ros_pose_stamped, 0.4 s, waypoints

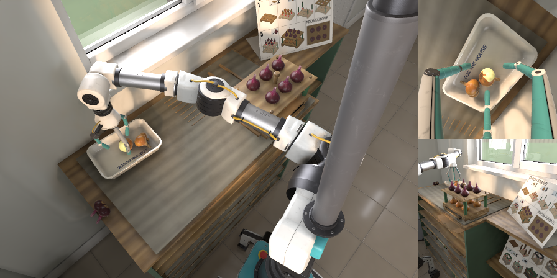R 748 20 76, 0 0 -100, 98 -22 0, 88, tips 0 -51 199, 43 25 200, -43 25 200. Base. Camera 136 308 969, 32 -46 -83, -83 -56 -1
pose: {position: {x: 0.7480, y: 0.0199, z: 0.0765}, orientation: {x: -0.781, y: -0.624, z: 0.001, w: 0.000}}
gripper: {position: 0.0878}
thumb: {thumb_x: 0.0000, thumb_y: -0.0513, thumb_z: 0.1994}
index: {index_x: 0.0434, index_y: 0.0247, index_z: 0.1996}
middle: {middle_x: -0.0432, middle_y: 0.0247, middle_z: 0.1996}
base: {forward: 0.0000, left: 0.0000, turn_left: 0.000}

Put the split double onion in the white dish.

pose: {position: {x: 0.6850, y: 0.1598, z: 0.0965}, orientation: {x: -0.853, y: -0.522, z: 0.001, w: 0.001}}
gripper: {position: 0.0937}
thumb: {thumb_x: 0.0000, thumb_y: -0.0537, thumb_z: 0.1998}
index: {index_x: 0.0463, index_y: 0.0266, index_z: 0.1999}
middle: {middle_x: -0.0457, middle_y: 0.0263, middle_z: 0.2000}
base: {forward: 0.0000, left: -0.0001, turn_left: 0.000}
